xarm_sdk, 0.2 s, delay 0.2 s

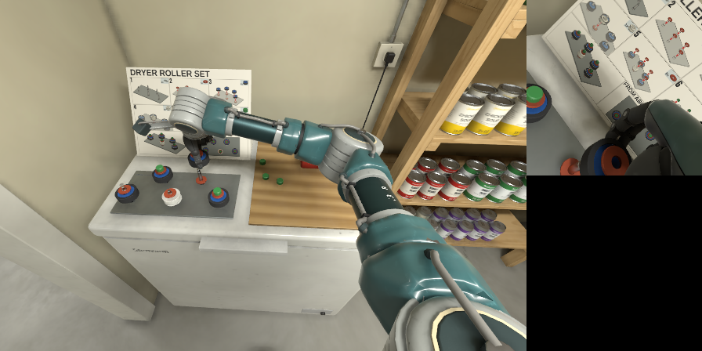R 647 -87 128, 0 0 -100, 99 -14 0, 52, tips 15 9 124, 24 76 126, 6 77 125, -10 42 56, -22 42 51. Base. Head -26 46. Camera 127 -38 553, 62 -31 -72, -45 -90 0
arm.set_servo_cartesian([647.0, -86.8, 128.1, -179.7, 0.0, 81.9])
arm.set_gripper_position(460)
arm.move_thumb(15.2, 9.4, 124.4)
arm.move_index(24.0, 76.1, 125.6)
arm.move_middle(6.4, 76.7, 125.0)
arm.move_ring(-10.0, 41.9, 56.1)
arm.move_little(-21.8, 42.0, 50.7)
base.move(0.0, 0.0, 0.0)
head.move(-26.4, 45.9)

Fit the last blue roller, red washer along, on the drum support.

arm.set_servo_cartesian([654.3, -77.7, 116.5, -180.1, -0.3, 81.9])
arm.set_gripper_position(328)
arm.move_thumb(16.3, 28.4, 122.3)
arm.move_index(22.8, 66.0, 123.5)
arm.move_middle(6.2, 67.5, 123.0)
arm.move_ring(-10.5, 41.4, 56.7)
arm.move_little(-21.4, 42.0, 50.7)
base.move(-0.2, -0.1, 0.0)
